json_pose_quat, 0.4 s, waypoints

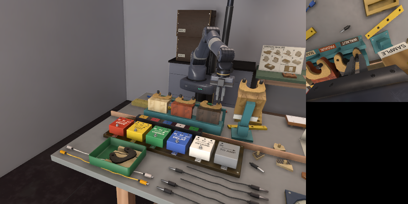R 584 363 177, -1 0 -100, -17 99 0, 14. Base. Camera 1635 667 578, -76 -53 -38, -58 82 1
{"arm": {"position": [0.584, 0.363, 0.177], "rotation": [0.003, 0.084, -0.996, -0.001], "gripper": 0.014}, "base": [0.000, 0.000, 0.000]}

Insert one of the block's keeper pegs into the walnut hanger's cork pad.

{"arm": {"position": [0.584, 0.364, 0.167], "gripper": 0.007}}
